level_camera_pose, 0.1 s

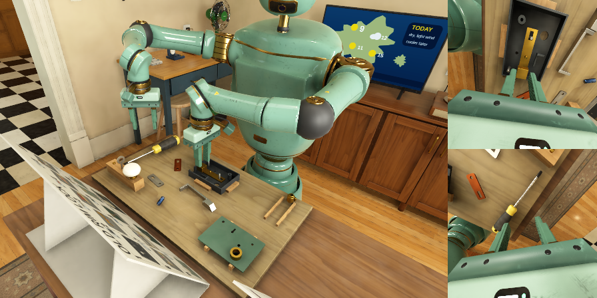R -240 435 772, 0 100 0, -99 0 -10, 52. L -46 493 670, 0 100 -1, -62 -1 -78, 26. Base. Camera 551, 2 56 83, 100 -4 0
R440609443500600500401500490052 L489623418500600499438499422026 B500500500

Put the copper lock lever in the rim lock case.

R449612436500600500401500490050 L490614417500600499437499423026
